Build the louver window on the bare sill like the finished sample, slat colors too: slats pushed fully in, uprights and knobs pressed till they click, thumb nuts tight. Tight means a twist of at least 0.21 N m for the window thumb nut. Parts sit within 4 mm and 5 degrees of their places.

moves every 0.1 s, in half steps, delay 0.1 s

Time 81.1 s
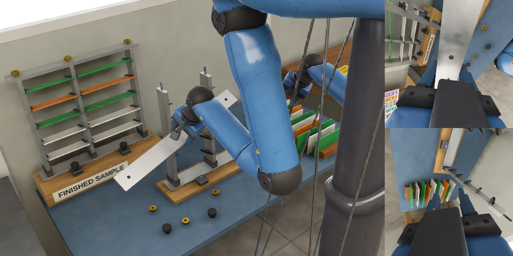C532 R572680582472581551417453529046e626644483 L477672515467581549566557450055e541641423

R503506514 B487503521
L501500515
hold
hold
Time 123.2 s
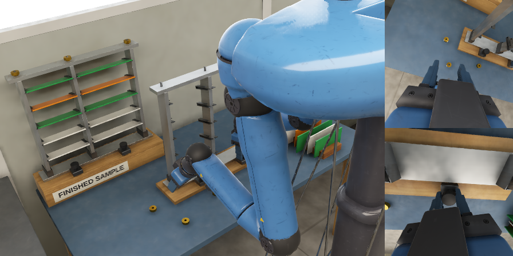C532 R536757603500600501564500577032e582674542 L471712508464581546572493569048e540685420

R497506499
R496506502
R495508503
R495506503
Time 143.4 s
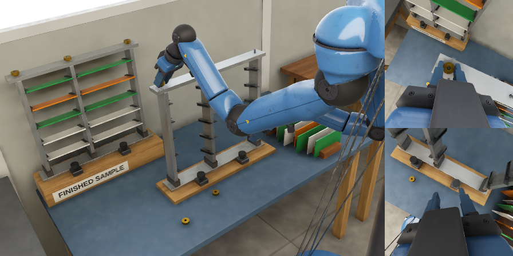C532 R545720587448581527530487595048e645684534 L460647570456582536564500577028e526651504

hold
hold
hold
hold
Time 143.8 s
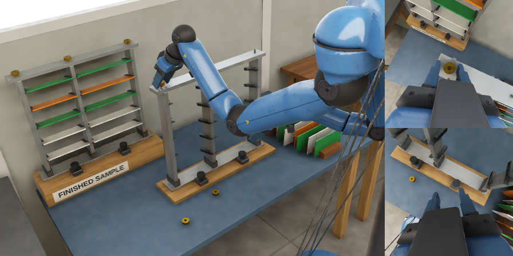C532 R545721587448581527530487595048e645684534 L460647569456582536564500577042e526651504

R504500505499498498500 L503492501
R510502511499496494500 L503482501
R522504523500490487500 L501472497503500501500
R538508537498482479500 L505466491
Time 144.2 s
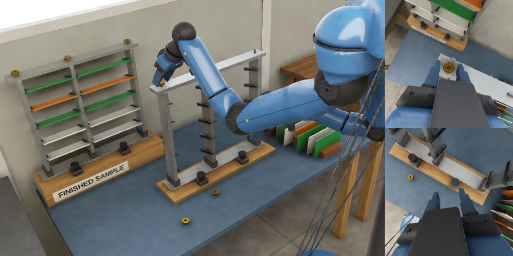C532 R547721589451583526527486595048e644684534 L461644569456582537564500577042e526650504

R557510552497476470500 L513474476505498502500
R578514564497470462500 L523492455509496505500
R594516570496466460475 L531518436509494505500
R604514567496468464500 L536542420508492503500
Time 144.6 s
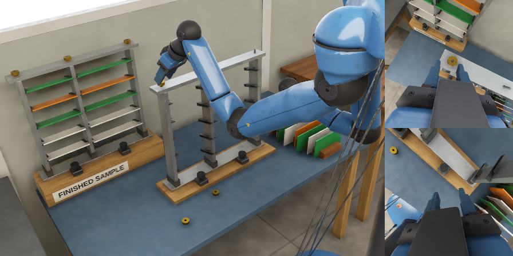C532 R558723599465592517507485599048e634686534 L463640564454579539563498578042e526653502

R611514559498472470500 L537560413507492501500
R614516551498474474500 L536570414504492500500
R616514546499474480500 L534578414502490499500
R618514540498474483500 L530582416501490497500
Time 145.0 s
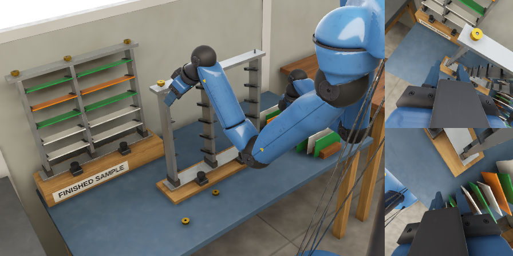C532 R582727613483598508481489598034e625688537 L471652546450576541558494581042e536670488

R619514538499476485500 L527584420499490498500
R620514535499476485500 L527586422498490496500
R617514534497474486500 L528586422498490496500
R612512534496472487500 L530586421498490496500
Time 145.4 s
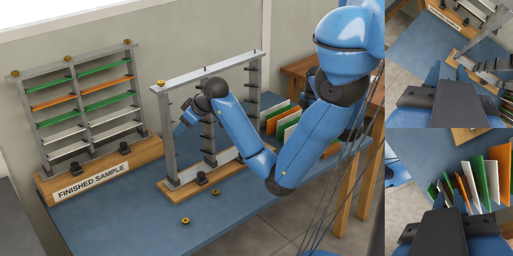C532 R608730621492600504462493592023e621688541 L477670528449577537552493585042e550682470

R599516529495474489500 L530584421499488498500
R576522523497480490500 L530582421499488498500
R547530515499486494500 L535582421498490496500
R521540506 L535582421496490497500
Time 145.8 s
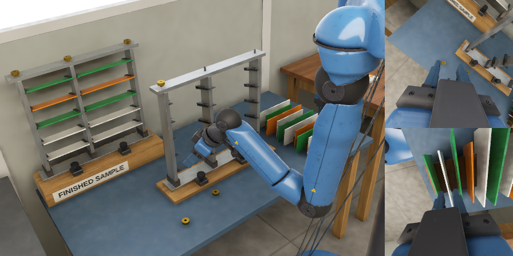C532 R631734627499600500444499583023e621688549 L485692508447579532544493590042e569688453

R505538502 L532582420496488497500
R500524500 L532582420496488497500
R498510501 L530574430497488499500
L526562440499490498500
